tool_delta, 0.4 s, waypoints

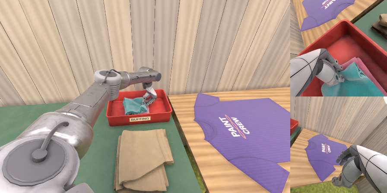R 508 376 153, -3 98 17, 44 -14 89, 48, tips 13 19 134, 25 83 136, 6 83 136, -12 83 131. L 3 602 742, -47 88 -6, -88 -47 -10, 7, tips 15 -31 136, 26 -52 135, 7 -55 137, -12 -52 131. Base. Head 38 35. Camera 658, 0 58 81, 100 0 0

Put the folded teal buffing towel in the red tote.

R500500500500500500499t500501500i500500500m500499500r500499500 L501496499499500500493t505459483i493518491m499514493r500501500 B500500500
